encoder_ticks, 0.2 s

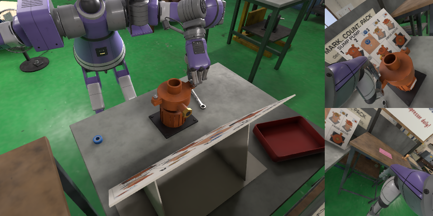R joints 26 83 50 112 87 -95 17, 420 -434 217, 0 0 -100, 100 0 0, 96, tips 15 -12 123, 21 106 124, 4 106 125, -13 107 122. L joints 119 69 -63 122 74 -82 42, 510 238 140, 0 0 -100, -99 17 0, 2, tips 17 -34 106, 18 -58 108, 6 -43 70, -10 -40 62. Torso joints 292. Base. Camera 959 -34 550, -66 24 -71, 36 93 -2
2340,2995,2622,3326,3039,962,2242,96,15,-12,123,21,106,124,4,106,125,-13,107,122,3398,2828,1330,3432,2895,1120,2524,2,17,-34,106,18,-58,108,6,-43,70,-10,-40,62,292,0,0,2048

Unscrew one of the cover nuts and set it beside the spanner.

2342,2999,2623,3323,3042,961,2243,96,15,-12,123,21,106,124,4,106,125,-13,107,122,3456,2754,1272,3466,2783,924,2881,0,17,-38,104,19,-51,105,6,-43,67,-10,-40,59,289,0,0,2048
